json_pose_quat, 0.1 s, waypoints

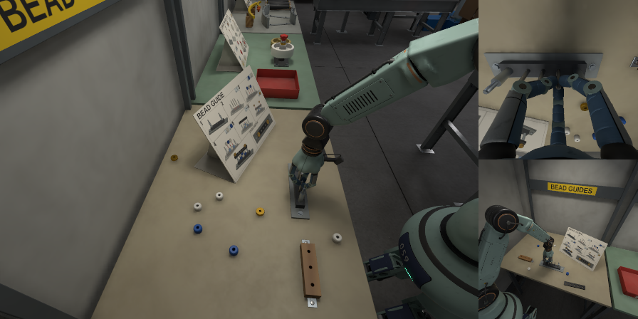R 381 -201 79, 0 0 -100, 55 84 0, 3, tips 0 -10 145, 9 4 146, -8 5 146. Base. Camera 568 314 703, 3 -70 -71, -100 -4 -1
{"arm": {"position": [0.381, -0.201, 0.079], "rotation": [0.003, 0.285, 0.959, 0.000], "gripper": 0.003, "thumb": [0.000, -0.010, 0.145], "index": [0.009, 0.004, 0.146], "middle": [-0.008, 0.005, 0.146]}, "base": [0.000, 0.000, 0.000]}

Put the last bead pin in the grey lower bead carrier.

{"arm": {"rotation": [0.002, 0.285, 0.959, 0.002], "gripper": 0.000, "thumb": [0.000, -0.009, 0.145], "index": [0.006, 0.003, 0.145], "middle": [-0.005, 0.003, 0.145]}}
